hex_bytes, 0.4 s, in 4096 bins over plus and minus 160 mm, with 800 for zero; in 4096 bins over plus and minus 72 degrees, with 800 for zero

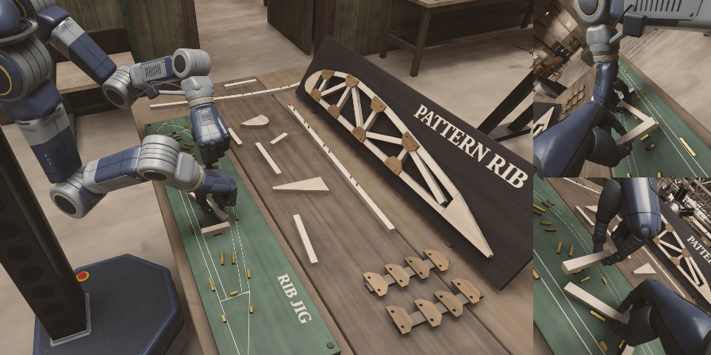R -127 620 666, 0 100 0, 74 0 67, 2, tips 15 34 124, 16 58 125, 6 44 72, -10 40 64, -21 39 57. L -153 571 769, 0 100 0, -37 0 93, 2, tips 16 -35 124, 16 -58 126, 7 -45 62, -10 -43 56, -22 -42 51. Base. Camera 659, -1 62 78, 100 2 0

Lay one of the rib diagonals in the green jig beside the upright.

8027F7732800800800FFF8008008008047EF8048018047C98027FE7CB7FF80E7E3800800800800800800FE9800800800800800800800800800800800800800800800800800800
